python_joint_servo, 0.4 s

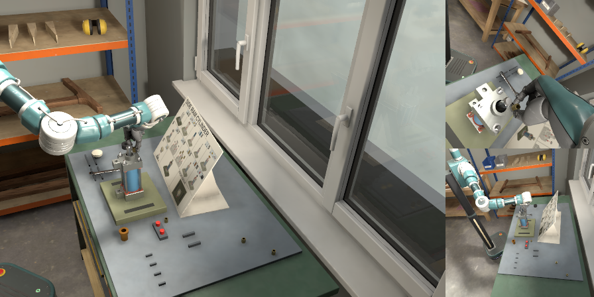R joints -16 62 23 75 99 -92 -95, 342 -517 1007, 0 0 -100, 32 95 0, 0, tips 11 34 125, 20 55 126, 7 45 70, -10 41 63, -21 40 56. Torso joints 873. Base. Camera -778 -1297 1920, 77 30 -56, 40 -91 6
arm.servo_j([-0.273, 1.086, 0.409, 1.314, 1.735, -1.602, -1.655])
arm.gripper.move(0.000)
arm.move_thumb(0.011, 0.034, 0.125)
arm.move_index(0.020, 0.055, 0.126)
arm.move_middle(0.007, 0.045, 0.070)
arm.move_ring(-0.010, 0.041, 0.063)
arm.move_little(-0.021, 0.040, 0.056)
torso.move(0.873)
base.move(0.000, 0.000, 0.000)

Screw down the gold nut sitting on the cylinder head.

arm.servo_j([-0.274, 1.086, 0.410, 1.314, 1.735, -1.601, -1.654])
arm.gripper.move(0.001)
arm.move_thumb(0.017, 0.032, 0.125)
arm.move_index(0.016, 0.058, 0.126)
arm.move_ring(-0.010, 0.041, 0.062)
